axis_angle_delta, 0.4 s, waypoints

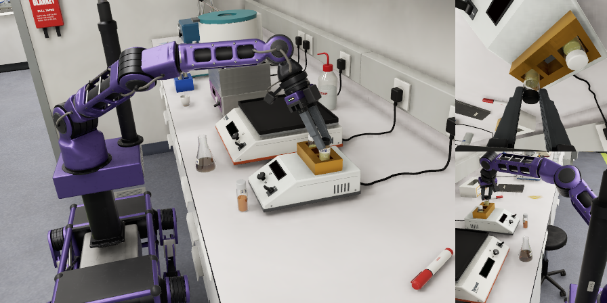R 457 623 153, 39 31 -87, -64 77 -1, 25. Camera 1366 238 615, -89 15 -44, 20 98 -9

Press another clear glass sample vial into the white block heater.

position: 0.0 0.0 -1.1; rotation: 0.75 -0.25 0.61 0.1; gripper: 0.0
